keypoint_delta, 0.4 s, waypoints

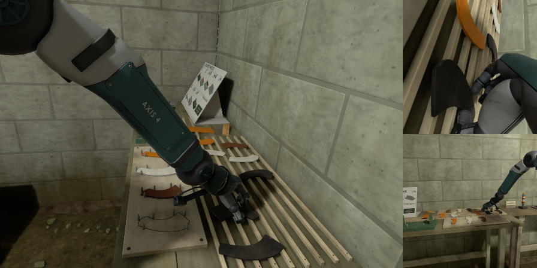R 134 416 496, 56 82 -15, 28 -1 96, 16, tips 17 24 106, 18 67 107, 6 44 73. Base. Camera 425, 2 38 92, 100 -5 0

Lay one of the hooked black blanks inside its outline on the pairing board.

R506500495496502503495502493t500501500i501497499m500500495 B500500500
